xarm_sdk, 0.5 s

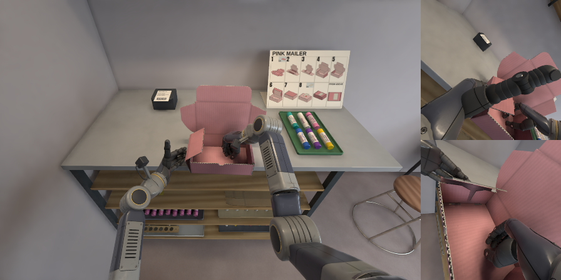R 642 -78 867, -2 5 -100, 77 64 1, 9, tips 15 36 124, 21 59 125, 4 59 125, -13 60 122, -27 62 110. L 575 72 924, 43 -90 -11, -87 -44 21, 94, tips 122 -2 32, 17 -115 120, 3 -107 125, -13 -107 122, -29 -103 103. Base. Head 0 42. Camera 115 1 1427, 74 0 -67, 0 -100 0
right.set_servo_cartesian([642.1, -78.0, 867.4, 179.3, -3.0, 129.5])
right.set_gripper_position(76)
right.move_thumb(15.1, 35.7, 123.8)
right.move_index(21.3, 59.5, 125.3)
right.move_middle(4.1, 59.0, 125.0)
right.move_ring(-12.6, 60.1, 121.7)
right.move_little(-27.1, 62.2, 109.6)
left.set_servo_cartesian([574.8, 71.8, 924.4, 117.8, -76.0, -1.7])
left.set_gripper_position(835)
left.move_thumb(122.3, -1.8, 31.7)
left.move_index(16.8, -115.0, 119.8)
left.move_middle(3.4, -107.3, 124.9)
left.move_ring(-12.5, -106.7, 121.6)
left.move_little(-29.0, -103.1, 102.7)
base.move(0.0, 0.0, 0.0)
head.move(0.1, 42.1)

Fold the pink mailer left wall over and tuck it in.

right.set_servo_cartesian([639.1, -78.1, 856.0, 180.3, -3.8, 129.5])
right.set_gripper_position(141)
right.move_thumb(15.0, 34.4, 123.9)
right.move_index(21.5, 59.0, 125.3)
right.move_middle(3.8, 69.2, 130.2)
right.move_ring(-12.6, 60.2, 121.8)
left.set_servo_cartesian([599.0, 70.1, 922.7, 117.6, -75.9, -1.3])
left.set_gripper_position(781)
left.move_thumb(121.8, -0.7, 31.3)
left.move_index(20.9, -107.0, 123.7)
left.move_middle(5.8, -102.8, 126.5)
left.move_ring(-12.4, -106.1, 121.7)
left.move_little(-28.2, -104.6, 101.7)
base.move(0.0, -0.1, 0.0)
head.move(0.2, 42.2)
